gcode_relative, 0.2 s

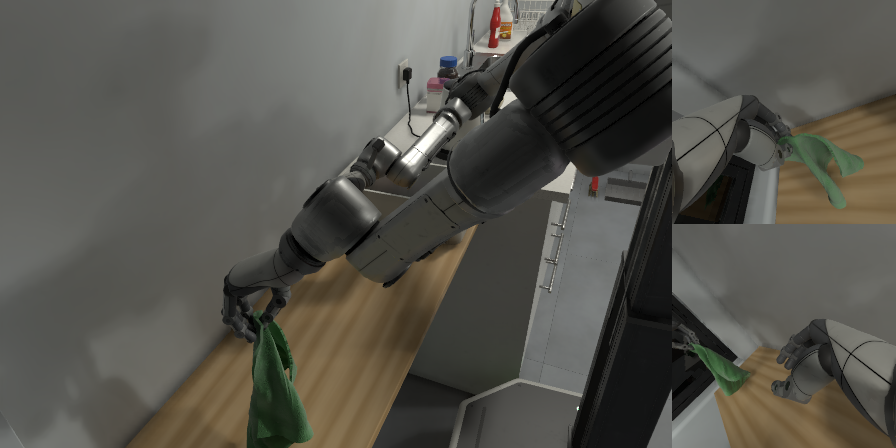R 541 153 211, -31 86 -40, 94 34 0, 28, tips 15 29 134, 25 73 136, 6 72 135, -11 73 131. L 485 551 294, 8 6 -99, -95 -28 -10, 0, tips 19 -49 131, 27 -64 135, 6 -61 135, -11 -58 131. Camera 139 1014 818, 35 -77 -54, -92 -38 -6

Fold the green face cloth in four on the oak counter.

T1 G91 G1 X0.0 Y0.0 Z0.0 A0.0 B0.0 C0.0 S27.8
T2 G91 G1 X5.9 Y-18.8 Z16.8 A-0.1 B1.8 C-4.7 S0.0
